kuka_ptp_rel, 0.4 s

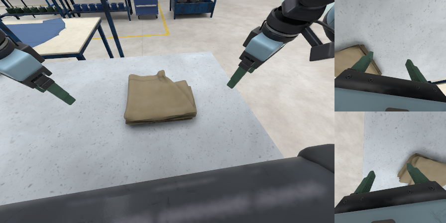R joints 139 59 -83 118 100 -101 30, 456 -277 195, 15 -2 -99, -50 86 -9, 89. L joints 131 56 -75 117 98 -104 30, 464 263 190, 14 0 -99, 52 85 7, 91. Torso joints 341. Base. Head -8 55. Camera 207 -11 411, 57 -8 -82, -14 -99 0

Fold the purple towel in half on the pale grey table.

R: PTP_REL {A1 -0.02, A2 0.08, A3 0.00, A4 0.00, A5 -0.01, A6 0.02, A7 -0.08}
L: PTP_REL {A1 0.02, A2 -0.09, A3 -0.01, A4 -0.01, A5 0.00, A6 -0.03, A7 0.07}
SET_base({forward 0.0, left 10.3, turn_left 0.00})
